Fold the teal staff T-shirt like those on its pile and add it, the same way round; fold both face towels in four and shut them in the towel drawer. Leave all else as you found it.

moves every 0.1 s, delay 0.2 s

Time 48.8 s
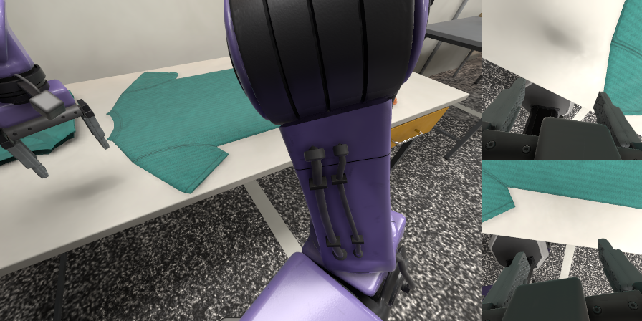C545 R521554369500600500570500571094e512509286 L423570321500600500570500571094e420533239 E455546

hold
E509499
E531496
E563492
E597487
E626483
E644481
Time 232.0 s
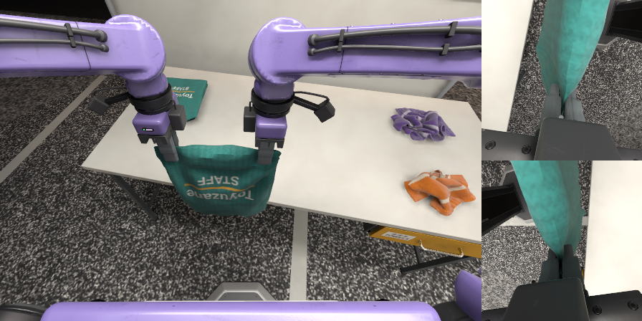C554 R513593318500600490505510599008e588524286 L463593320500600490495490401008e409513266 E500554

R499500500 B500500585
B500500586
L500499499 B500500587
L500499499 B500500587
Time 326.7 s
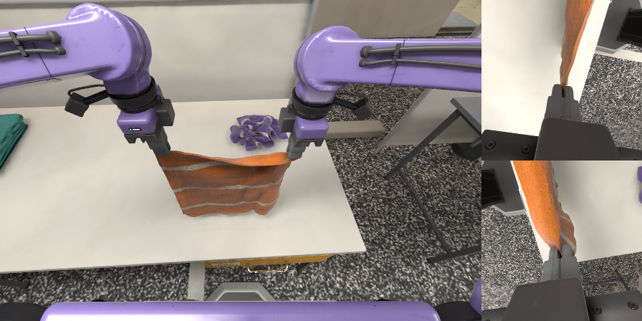C554 R530595323500600500495500600005e600526278 L460588319500600500505500400002e390531272 E500554

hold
R502499500 L499500500
R503499500e504503501 L498500500
R506499500 L497500500e496504501
R507499500 L497499500
R508499500 L497500500
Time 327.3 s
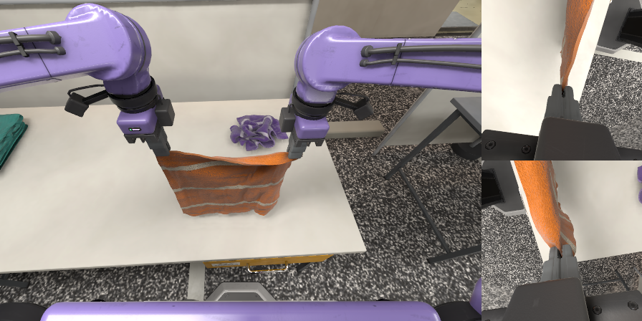C554 R531595323500600500495500600005e601526278 L459588319500600500505500400002e390531272 E500554

R507499500 L496500500
R507499500 L496500499
R506499500 L496500499
hold
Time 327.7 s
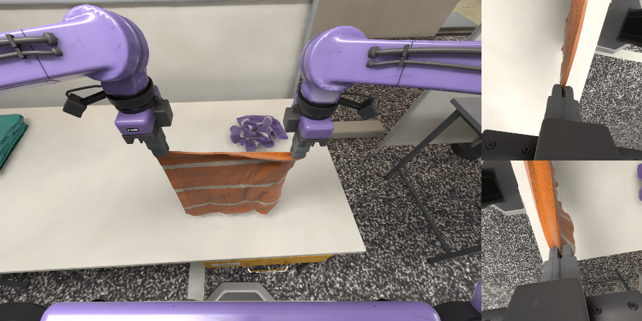C554 R533595323499600500495500600005e603527278 L459588319500600500505500400002e389533272 E500554

hold
R503500501
hold
hold
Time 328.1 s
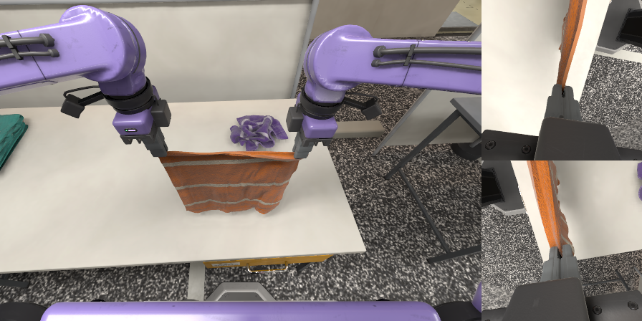C554 R534594323499600500495500600005e604527277 L458588319501600500505500400002e388533272 E500554

R502500500
hold
hold
hold
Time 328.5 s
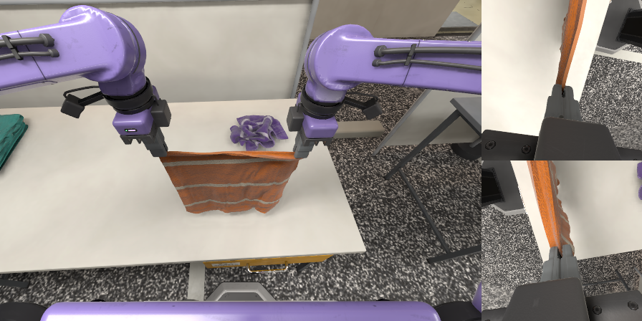C554 R534594323499600500495500600005e604527277 L458588319501600500505500400002e388533272 E500554

hold
hold
hold
hold
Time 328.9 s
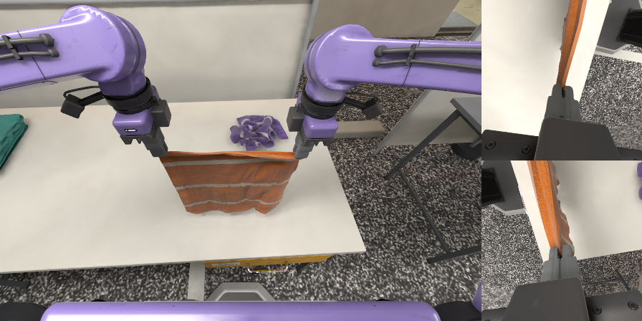C554 R534594323499600500495500600005e604527277 L458588319501600500505500400002e388533272 E500554

hold
hold
hold
hold
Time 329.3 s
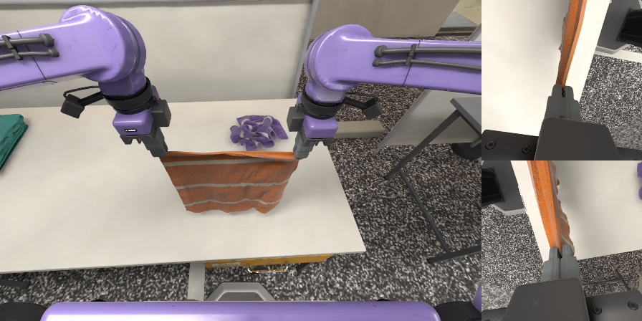C554 R534594323499600500495500600005e604527277 L458588319501600500505500400002e388533272 E500554

hold
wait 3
R500501497 L500500497
R499502494 L502501494
R498503490 L503502490
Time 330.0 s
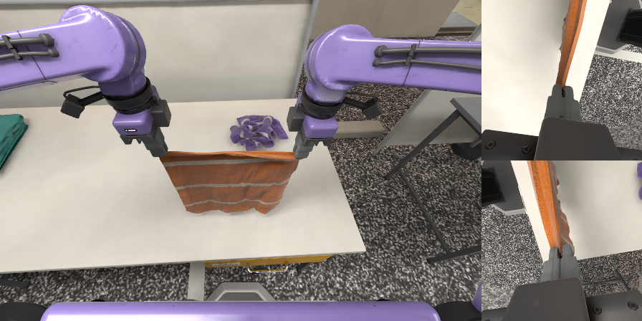C554 R534594323499600500495500600005e604527277 L458588319501600500505500400002e388533272 E500554

R499503487 L503503488
R500504483498499499500 L502504484498500500500
R501505480496500499500 L501506481496500500500
R501508476495500499500 L501507476495500500500
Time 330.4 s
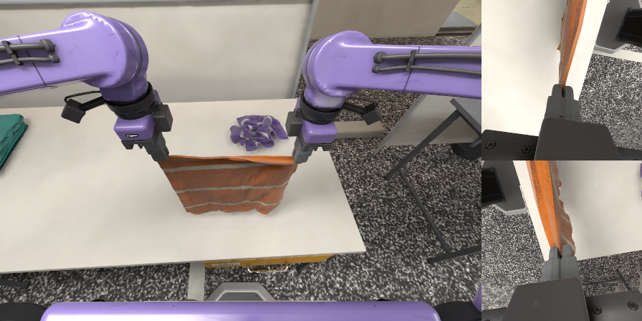C554 R533595320499600500495500600005e604527276 L459589317500600500505500400002e388533271 E500554

R501509473495500499500 L501509472494499500500
R502511470494500499500e507504496 L501510469494499500500
R502511469494500500500 L501511468494500500500
R502512470494500500500 L501512469494500500500
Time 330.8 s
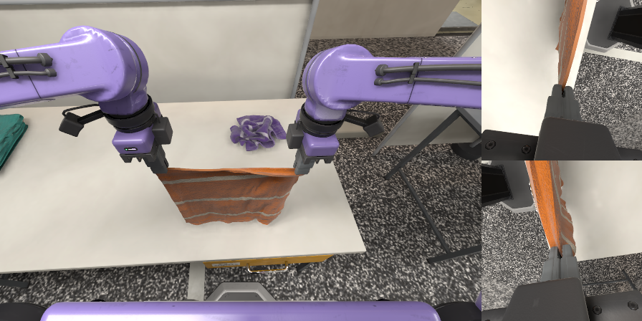C554 R534598313500600496495504600005e605527275 L460591309500600496505496400002e387533270 E500554

R502513473494500500500 L501513473494500500500
R501514478494500499500 L501514478494500500500
R501514484495500499500 L501514484494500500500
R501515493 L500515493496500500500e498508506
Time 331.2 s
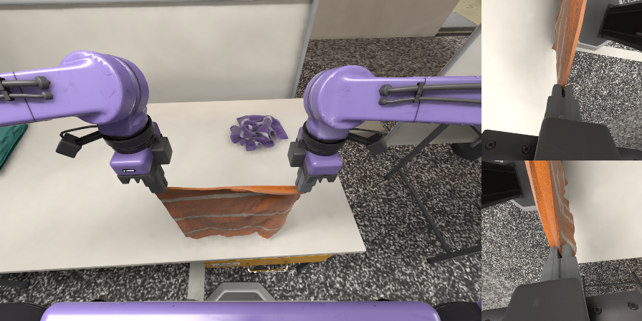C554 R534601304500599489495511599005e607528274 L460595300501599490505490401002e385534268 E500554

R500515500 L500515501
R500516508501500500500 L499516509501500500500
R500517515 L499517515
R500518520502500500500 L499518520503500500500
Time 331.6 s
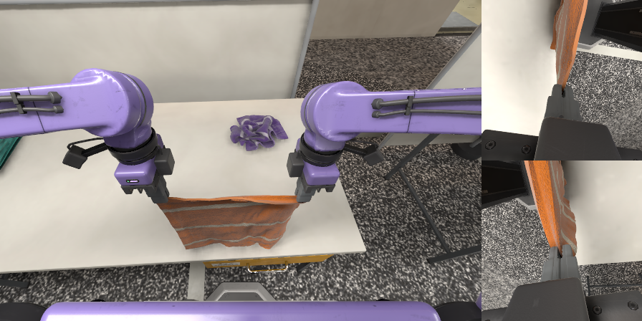C554 R534606302501599486495514599005e607529276 L460600298501599486505486401002e385536270 E500554

R499519523502500500500 L498519523
R499519526503500500500 L498519525503500500500
R499520527 L498520526
R499520528503500500500e494512517 L498520527503500501500
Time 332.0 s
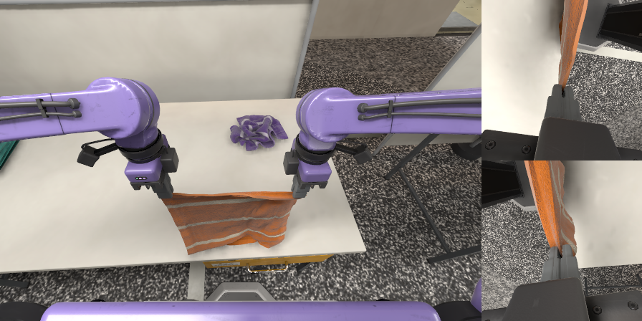C554 R534611307501599488495512599005e606531279 L460605304501599488505488401002e385538272 E500554

R499520528 L498521528
R499521530503500500500 L498521530503500501500
R499522532503500500500 L498522532e506511517
R499523534503500500500 L498523534503499500500
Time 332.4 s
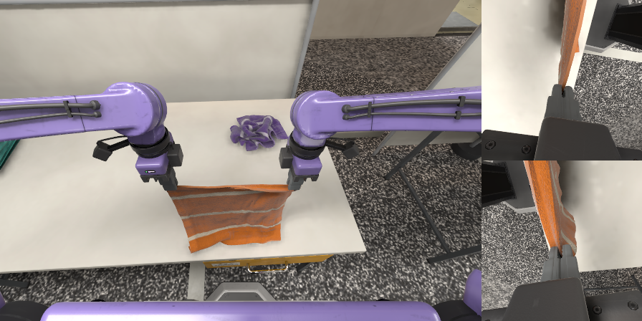C554 R534618316501599490496510599005e603534284 L459611312500600490505490401002e387539276 E500554

R499523534503500500500 L498523535
R499522534503500500500 L498523534503500500500
R499522534503500500500 L498522534503500500500
R499521533503500500500 L498521532503500500500
